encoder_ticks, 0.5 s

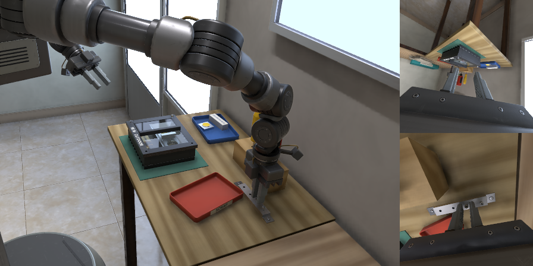R joints 83 64 -123 69 -52 10 -59, 450 -622 28, 0 0 -100, -36 -93 0, 16. L joints 57 43 -92 130 -21 -27 66, 381 27 149, 21 -79 -57, 97 26 0, 36. Torso joints 785. Base. Camera -219 -1026 658, 63 59 -50, 71 -70 6
2994,2771,653,2838,1453,2160,1377,16,2700,2534,996,3529,1803,1735,2794,36,785,0,0,2048

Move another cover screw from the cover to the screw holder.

3032,2789,658,2868,1414,2149,1376,20,2699,2534,996,3530,1804,1735,2794,36,785,0,0,2048
